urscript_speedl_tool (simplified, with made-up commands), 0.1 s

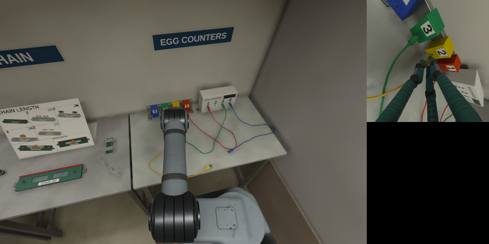R -38 835 734, -1 65 76, -29 -73 62, 16. Base. Camera 911, 0 78 63, 100 0 0

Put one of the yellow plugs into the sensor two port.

speedl(in_tool([-0.004, 0.022, 0.027, 0.00, 0.00, 0.00]), a=5)
rq_move(255)
set_base([0.000, 0.000, 0.00])
